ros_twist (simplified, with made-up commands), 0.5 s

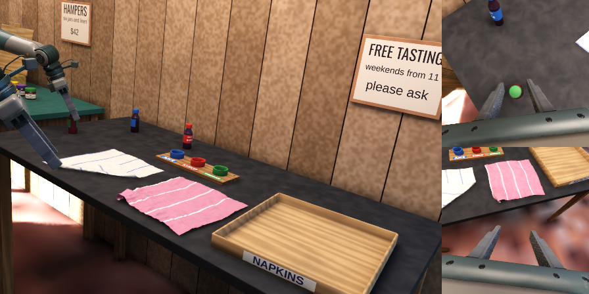R 590 -464 169, 57 0 -82, 0 -100 0, 72. L 764 304 76, 42 -4 -91, -10 -100 0, 55. Base. Camera 485 -1411 501, 48 83 -28, 88 -46 12

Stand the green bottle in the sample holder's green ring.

right_twist: {linear: {x: 0.000, y: 0.000, z: 0.000}, angular: {x: 0.00, y: 0.00, z: 0.00}}
right_gripper: {position: 0.072}
left_twist: {linear: {x: 0.000, y: 0.001, z: -0.025}, angular: {x: 0.00, y: 0.00, z: 0.00}}
left_gripper: {position: 0.055}
cmd_vel: {linear: {x: 0.000, y: 0.000}, angular: {z: 0.000}}
